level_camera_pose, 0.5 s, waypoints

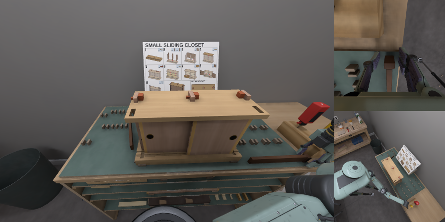R 638 476 275, 0 100 0, 5 0 -100, 48. Base. Camera 511, 0 60 80, 100 0 0
R660619319500600500505500400048 B500500500

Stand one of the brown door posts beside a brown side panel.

R660619319500600500504500400008
